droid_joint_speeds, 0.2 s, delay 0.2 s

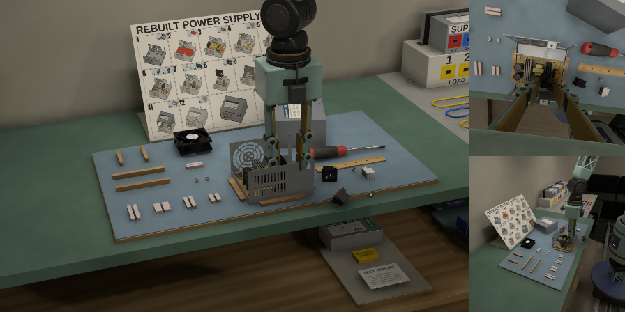R joints -14 26 134 0 20 42, 546 132 72, 0 0 -100, -47 -88 0, 43. Torso joints 66. Base. Camera -385 1157 816, 65 -61 -46, -69 -72 -3

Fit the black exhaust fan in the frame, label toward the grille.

[-0.06, -0.09, -0.29, -0.55, 0.19, 0.55, 0.65, 0.000, 0.000, 0.000, 0.00]
